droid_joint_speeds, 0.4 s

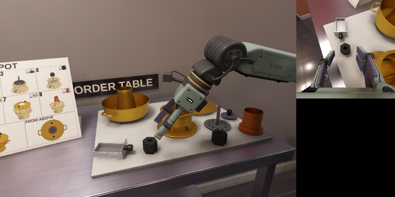R joints 50 103 -60 129 -75 70 24, 595 229 97, 27 53 -80, 89 -46 0, 62. Torso joints 575. Camera 208 378 333, 90 -26 -34, -30 -95 -5

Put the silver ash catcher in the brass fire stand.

[-0.06, -0.02, -0.05, -0.04, 0.00, -0.01, -0.09, 0.48, 0.000]
